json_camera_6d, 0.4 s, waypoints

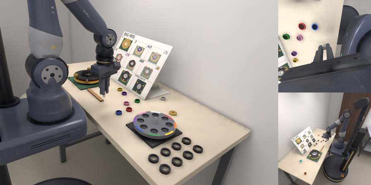R -147 -6 845, -9 90 42, -55 31 -78, 13. Base. Camera 468, 9 -90 -43
{"arm": {"position": [-0.147, -0.006, 0.845], "rotation": [0.832, 0.301, -0.466, -0.547, 0.308, -0.778], "gripper": 0.013}, "base": [0.000, 0.000, 0.000]}

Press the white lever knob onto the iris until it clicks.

{"arm": {"position": [-0.202, -0.056, 0.935], "rotation": [0.991, 0.047, 0.125, 0.092, 0.436, -0.895], "gripper": 0.000}, "base": [0.000, 0.000, 0.000]}
